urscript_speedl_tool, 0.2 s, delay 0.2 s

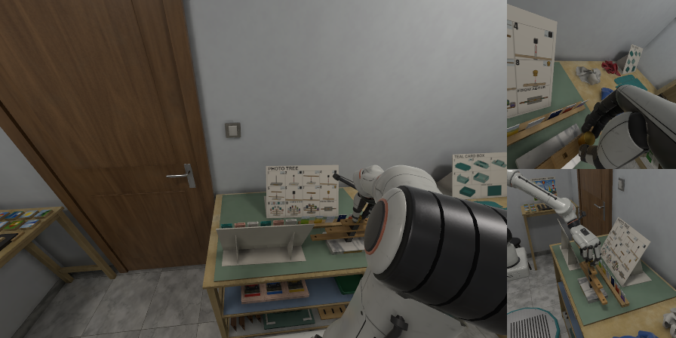R 464 572 519, 0 100 0, 82 1 57, 20, tips 21 42 177, 34 83 179, 9 84 178, -14 57 93, -30 56 84. Base. Camera 775, 0 53 85, 100 0 0

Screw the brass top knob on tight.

speedl(in_tool([0.000, 0.001, 0.002, 0.00, 0.01, 0.88]), a=5)
rq_move(247)
set_thumb([0.000, 0.000, 0.000])
set_index([0.000, 0.000, 0.000])
set_middle([0.000, 0.000, 0.000])
set_ring([0.001, -0.001, -0.014])
set_little([0.001, 0.005, -0.012])
set_base([0.000, 0.000, 0.00])
